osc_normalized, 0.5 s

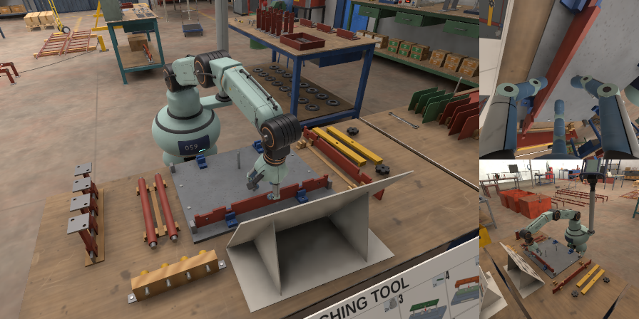R 587 113 98, -31 2 -95, -95 3 31, 44, tips 0 -30 147, 26 15 147, -25 15 146. Base. Camera 1174 -179 676, -77 27 -58, 36 93 -4

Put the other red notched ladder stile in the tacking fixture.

[-0.066, 0.195, 0.074, -0.019, -0.030, -0.165, 0.39, 0.000, 0.000, 0.000, 0.000, 0.000, 0.000, 0.000, 0.000, 0.000, 0.000, 0.000, 0.000]
